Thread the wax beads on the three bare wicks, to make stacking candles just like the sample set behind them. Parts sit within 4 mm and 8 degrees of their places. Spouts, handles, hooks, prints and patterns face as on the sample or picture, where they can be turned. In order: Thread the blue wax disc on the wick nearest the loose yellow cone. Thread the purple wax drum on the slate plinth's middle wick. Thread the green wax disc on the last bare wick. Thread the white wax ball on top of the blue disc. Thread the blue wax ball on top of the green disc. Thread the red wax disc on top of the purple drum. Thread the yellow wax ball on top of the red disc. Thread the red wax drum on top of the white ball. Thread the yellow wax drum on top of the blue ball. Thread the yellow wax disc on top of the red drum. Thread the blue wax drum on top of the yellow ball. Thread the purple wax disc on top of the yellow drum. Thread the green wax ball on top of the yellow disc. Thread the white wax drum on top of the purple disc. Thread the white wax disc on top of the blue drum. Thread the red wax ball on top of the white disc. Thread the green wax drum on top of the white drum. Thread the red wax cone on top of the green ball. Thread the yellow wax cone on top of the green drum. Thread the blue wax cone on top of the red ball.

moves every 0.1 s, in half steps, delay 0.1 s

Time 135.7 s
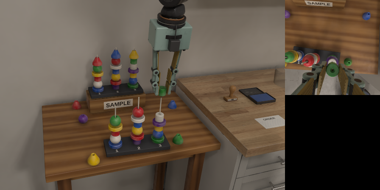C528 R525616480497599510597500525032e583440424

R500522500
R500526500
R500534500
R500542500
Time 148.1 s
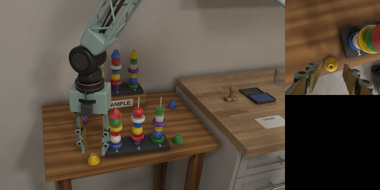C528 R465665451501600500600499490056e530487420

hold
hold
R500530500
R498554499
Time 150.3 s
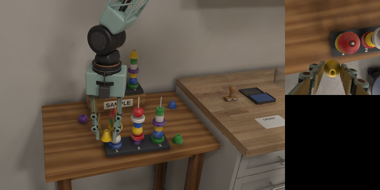C528 R481644453498600501600502500043e546466419

R578418519498484496500
R578424525498484496500
R582428530499484494500
R583434535499484494500
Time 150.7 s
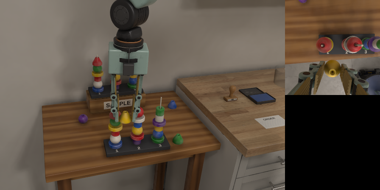C528 R497627458498600500599502512043e562451419

R584444544501484496500
R586454552501486496500
R584470565500488497500
R578484573498490496500
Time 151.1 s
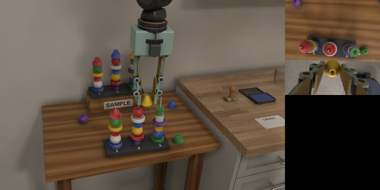C528 R515617469498600500597502522043e577443422

R563498570
R543502553
R522504531
hold
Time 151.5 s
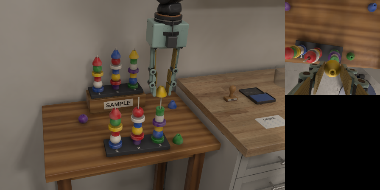C528 R525617480499600498597501525043e582443429

R500502500504500498500
hold
hold
R500506500
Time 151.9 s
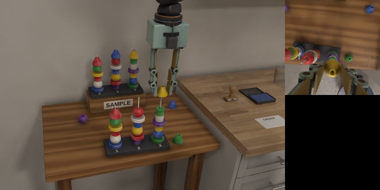C528 R525617480500600500597500525043e582443428

R500514500
R499522502
R500526503
R500530500
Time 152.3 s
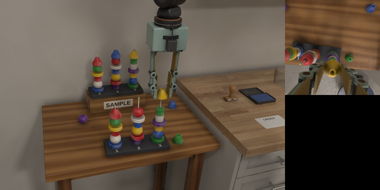C528 R525621480500600500597500525043e580445430

R500534500
R500538500
R500538500
R500528500
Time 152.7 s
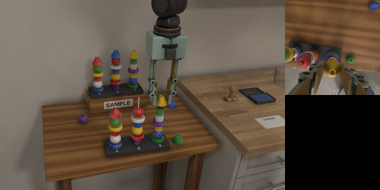C528 R525629480500600500597500525043e576449433

R500516500500500500511
hold
hold
R500500500
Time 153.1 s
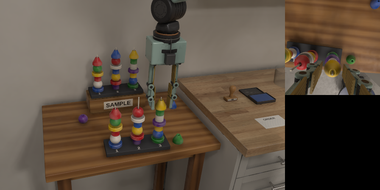C528 R525631480500600500597500525054e575451434

hold
hold
R497500525
R493502551502500501503
R493508581502502501500
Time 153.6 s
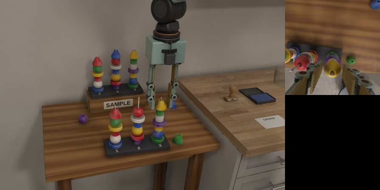C528 R524631483500600500597500525054e575452437

R499512593503506500500
R511516601504512501500
R519522600509514501500
R529524597512516501500
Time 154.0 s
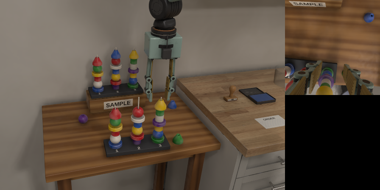C528 R525634503500600501598499519057e576460448

R534526596513516502500
R538528594513516502500
R542530592512516501500
R540534588513516499500
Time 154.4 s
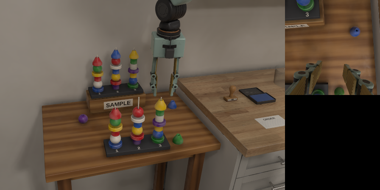C528 R532640523500600507600500507057e580466459

R543540588513516499500
R541546586514516501500
R539554580512516501500
R535562575510512500500
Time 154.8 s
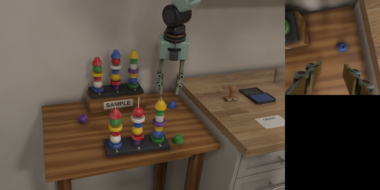C528 R540649541501599513600500496057e583476470

R532568565510508500500
R524562549
R517548532506502499500
R508526516
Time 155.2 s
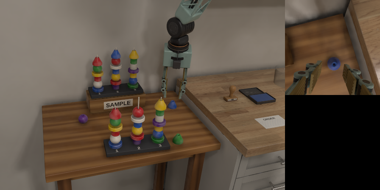C528 R546662554502599516600500491057e583487479

R502510504
hold
hold
R500530500502500501500
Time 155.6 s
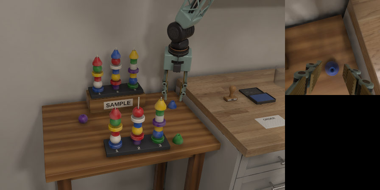C528 R546664555502599517600500490057e583487479

R501554498
R500554500
R500526500500500500480
R500506500
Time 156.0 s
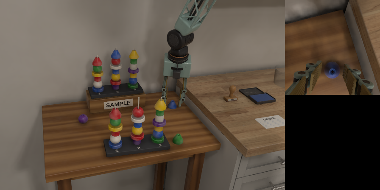C528 R546673555502599517600500490057e581494482

R500504500
hold
hold
hold
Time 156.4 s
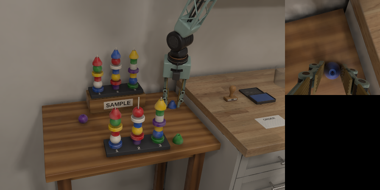C528 R546673555502599517600500490044e581494482

R501502498500500500492
hold
hold
hold
R496476495
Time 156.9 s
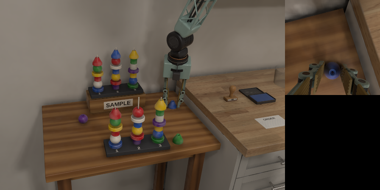C528 R547673555502599517600500490044e581494482

R491448486
R483422468
R476416455500498500500
R468416445498494499500
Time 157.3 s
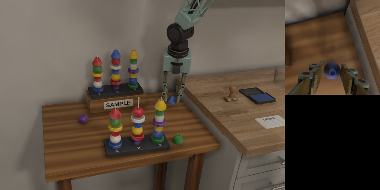C528 R543660549501598518600501491044e582482474

R466416438497490498500
R462424436497488498500
R462426433497488498500
R462428430497486500500
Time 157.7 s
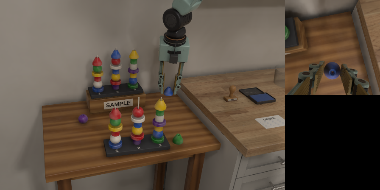C528 R536643536500598519600500499044e580468461

R460432429497486500500
R458436425497486500500
R456440424496488499500
R454442420496488499500
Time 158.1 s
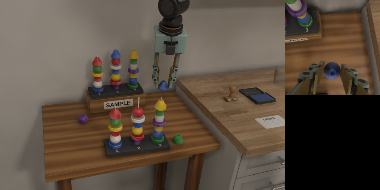C528 R528629520498598519600500508044e580456447

R454446417496486499500
R453452414498486499500
R453458414497486500500
R450466412497488500500
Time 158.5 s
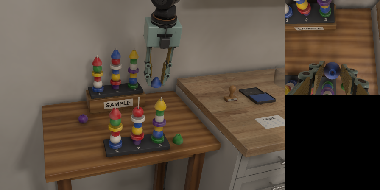C528 R518618502497598519598500518044e579447433

R450472409496488499500
R448482408496490499500
R450490409
R458500425497498500500
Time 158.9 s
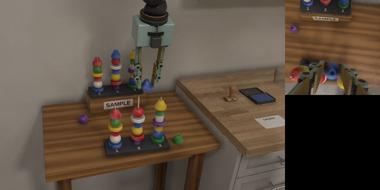C528 R508614483496598518597499524044e575443421

R469504443
R484504471
R494502491
hold
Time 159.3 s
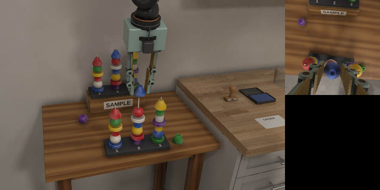C528 R504615475496598517597499524044e572443417

hold
R498506499
R498514499
R500522500
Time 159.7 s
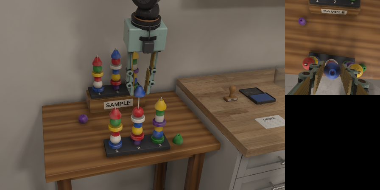C528 R504616475496599517597500524044e572444418

R500526500
R500530500
R500536500
R500538500
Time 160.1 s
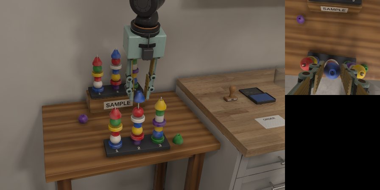C528 R504622475496599517597500524044e569447420

R500536500
R500528500
R500516500502500501510
R501508498
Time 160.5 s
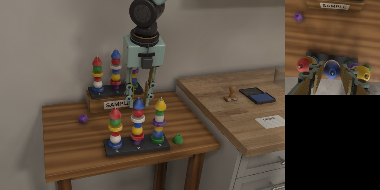C528 R504628476496598517597500524044e566450422

hold
hold
hold
hold
R499478502
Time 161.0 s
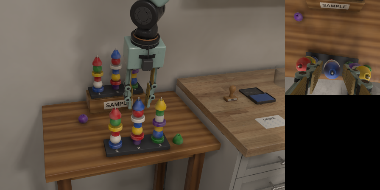C528 R504629475496598517597500524054e566450422

R500454500
R502428494
R503418490
R505412479498500499500
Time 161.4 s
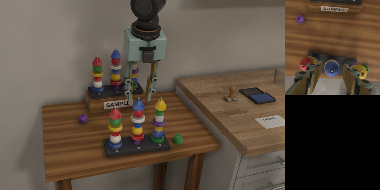C528 R504618475495598518597500525054e572443417

R509416464
R513430448
R515444439
R514464443
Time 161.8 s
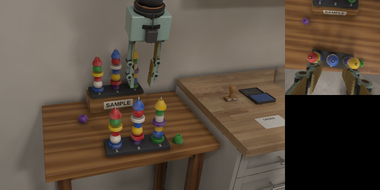C528 R506601466495598517597500525054e582433406

R511480454
R506494475
hold
hold
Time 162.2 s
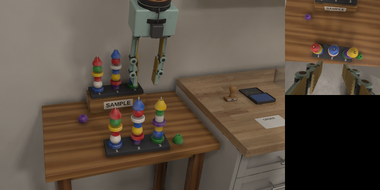C528 R508597458495598518597500525054e585431402

hold
hold
hold
hold
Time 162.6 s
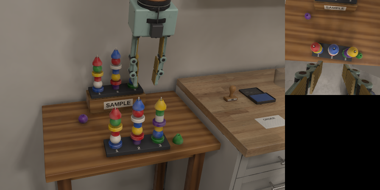C528 R508597459496598517597500524054e584431402

hold
hold
hold
hold
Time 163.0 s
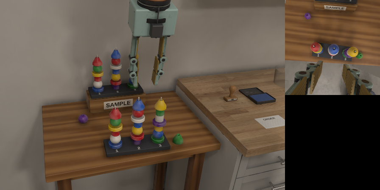C528 R508597459496598517597500524054e584431402

hold
hold
hold
hold
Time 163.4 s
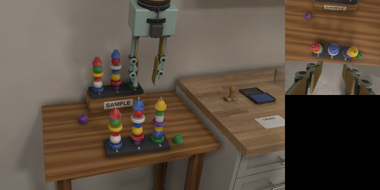C528 R508597459496598517597500525054e584431402

done
